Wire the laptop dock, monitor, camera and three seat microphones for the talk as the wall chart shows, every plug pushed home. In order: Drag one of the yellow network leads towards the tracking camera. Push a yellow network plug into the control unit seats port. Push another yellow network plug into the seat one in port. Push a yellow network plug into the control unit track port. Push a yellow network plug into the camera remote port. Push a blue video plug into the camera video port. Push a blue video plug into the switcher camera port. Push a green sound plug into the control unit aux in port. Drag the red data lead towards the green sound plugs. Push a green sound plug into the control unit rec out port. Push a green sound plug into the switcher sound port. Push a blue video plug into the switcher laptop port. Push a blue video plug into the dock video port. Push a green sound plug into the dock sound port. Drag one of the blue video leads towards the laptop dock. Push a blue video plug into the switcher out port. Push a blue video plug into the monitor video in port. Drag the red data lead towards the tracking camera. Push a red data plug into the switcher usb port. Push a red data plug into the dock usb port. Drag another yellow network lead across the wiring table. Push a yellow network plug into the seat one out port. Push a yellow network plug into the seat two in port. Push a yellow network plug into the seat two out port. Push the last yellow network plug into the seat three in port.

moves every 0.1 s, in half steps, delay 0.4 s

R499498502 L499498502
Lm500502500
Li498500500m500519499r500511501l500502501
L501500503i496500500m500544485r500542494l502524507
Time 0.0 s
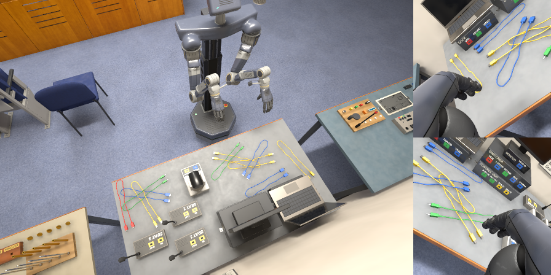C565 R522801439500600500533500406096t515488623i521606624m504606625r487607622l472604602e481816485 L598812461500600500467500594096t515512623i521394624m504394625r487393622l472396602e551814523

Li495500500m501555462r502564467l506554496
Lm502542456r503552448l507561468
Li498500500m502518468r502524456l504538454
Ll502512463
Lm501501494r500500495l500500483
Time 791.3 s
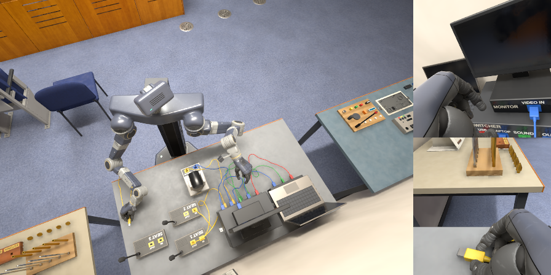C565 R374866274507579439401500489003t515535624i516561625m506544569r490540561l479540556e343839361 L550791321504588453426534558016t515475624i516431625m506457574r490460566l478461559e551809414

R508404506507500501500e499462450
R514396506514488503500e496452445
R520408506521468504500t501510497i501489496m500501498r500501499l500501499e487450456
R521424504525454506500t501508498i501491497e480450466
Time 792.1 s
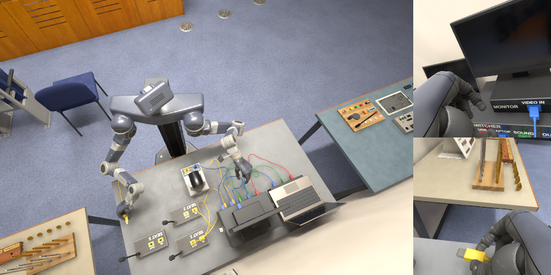C565 R378842275511585448402499478003t515535624i516561626m506544564r490541557l478541552e341829350 L550791321504588453426534558016t515475624i516431625m506457574r490460566l478461559e551809414

R530458504518446516500e494456477
R533462504517446517500e497456477
R533466504513448518500e503458477
R534468506511448520500e504458479
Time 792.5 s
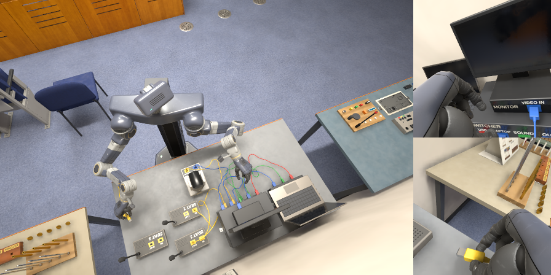C565 R383830277520594471418500443003t515534624i516561625m506545563r490542556l478542551e337818345 L550791321504588453426534558016t515475624i516431625m506457574r490460566l478461559e551809414

R535472507510446521500e506460480
R537474506507446521500e507462482
R538476507506448523500
R538478507503448523500
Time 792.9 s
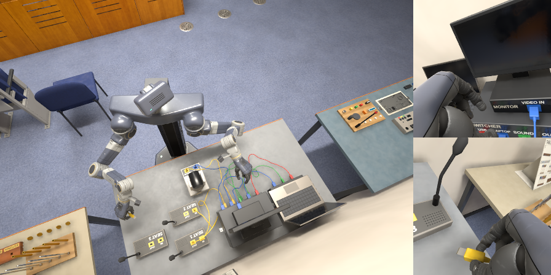C565 R391821278513599492451499413003t516534624i516561625m506545563r489542556l478542551e336806338 L550791321504588453426534558016t515475624i516431625m506457574r490460566l478461559e551809414

R540480509500446523500
R541482510498446521500
R541484510497448523500
R540486512494448523500e510476490
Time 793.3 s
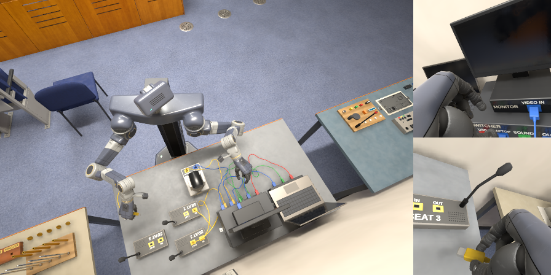C565 R398816279500600500484500401003t516534624i516561625m506545563r489542556l478542551e338800335 L550791321504588453426534558016t515475624i516431625m506457574r490460566l478461559e551809414

R542486512491446520500e509474492
R542488512489446520500
R542492512487446518500
R542494512486448517500t502509498r500501500
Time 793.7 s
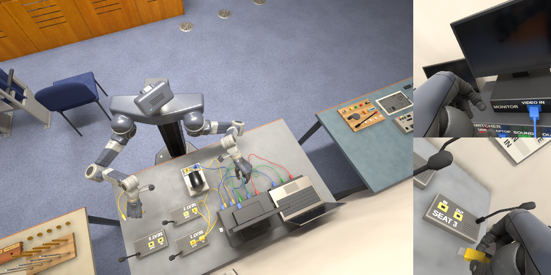C565 R407813281483598496524500403003t516534624i516561625m506545563r489542556l478542551e341795332 L550791321504588453426534558016t515475624i516431625m506457574r490460566l478461559e551809414

R542496512484448515500
R542498512483446514500
R544500513482446513500t500509497e499504501
R542502512479446510500t500511496i502489496e496508504
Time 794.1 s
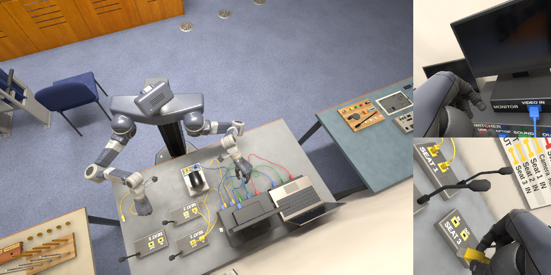C565 R416810282473594479561500421003t516534624i516561625m506545563r489542556l478542551e343791331 L550791321504588453426534558016t515475624i516431625m506457574r490460566l478461559e551809414

R542506512479448507500t500513496i502487496e494514506
R544510510480448506500t500515495i502485495e494520506
R545512509479446504500t500517494i502484494e493524507
R548518509476446501500t501519494i503481493e494530508
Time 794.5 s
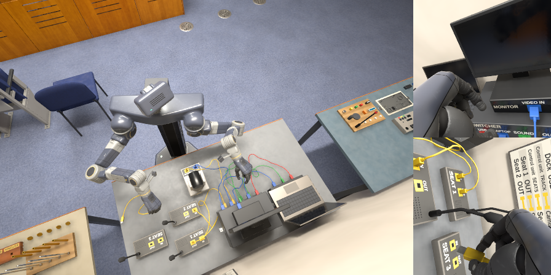C565 R426810283475587457587500451003t517534624i516561625m506545563r490543556l478542551e344791330 L550791321504588453426534558016t515475624i516431625m506457574r490460566l478461559e551809414

R548522509476446498500t501519493i503481492
R551530506477446497500
R555540505477446494500
R562556503483458494500
